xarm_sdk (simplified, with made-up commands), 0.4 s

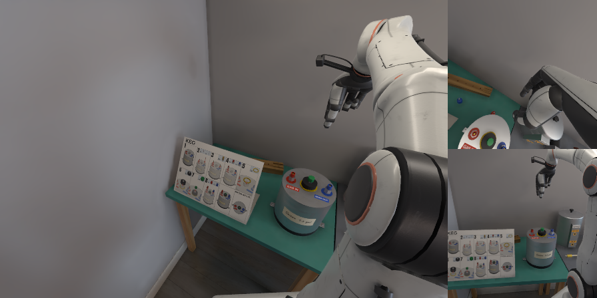R 599 -248 472, 0 4 -100, 88 -48 -2, 26, tips 21 33 176, 22 100 178, 9 61 105, -14 57 94, -30 56 85. Base. Camera 28 152 787, 79 -3 -61, -4 -100 0
arm.set_servo_cartesian([598.7, -248.4, 471.8, -179.1, -2.2, 61.6])
arm.set_gripper_position(161)
arm.move_thumb(20.6, 33.4, 176.1)
arm.move_index(21.9, 99.7, 178.1)
arm.move_middle(8.9, 61.4, 104.8)
arm.move_ring(-13.9, 57.4, 93.7)
arm.move_little(-30.4, 55.6, 84.6)
base.move(0.0, 0.0, 0.0)

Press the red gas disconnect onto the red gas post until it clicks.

arm.set_servo_cartesian([646.2, -266.1, 429.9, -179.6, -3.2, 79.6])
arm.move_thumb(20.3, 33.1, 176.1)
arm.move_index(21.7, 99.5, 177.3)
arm.move_middle(8.4, 61.4, 104.7)
arm.move_ring(-13.9, 57.1, 93.4)
arm.move_little(-29.6, 55.7, 84.6)
base.move(0.1, 0.0, 0.0)
